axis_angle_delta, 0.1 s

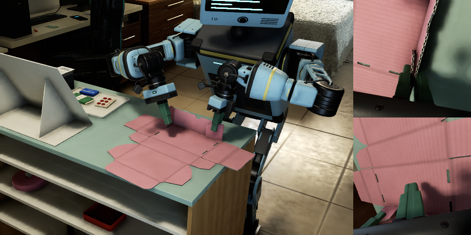R 562 -70 70, 14 44 -89, -6 -89 -45, 0. L 475 72 48, 9 -12 -99, -99 8 -10, 7. Base. Camera 1686 597 726, -78 -44 -44, -50 86 3

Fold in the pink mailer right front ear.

right position: -1.8 -1.4 2.2; rotation: -0.88 0.07 0.46 7.1
left position: 0.8 3.3 -0.1; rotation: 0.00 -0.01 1.00 4.1; gripper: 0.0
base: 0.0 0.0 0.0
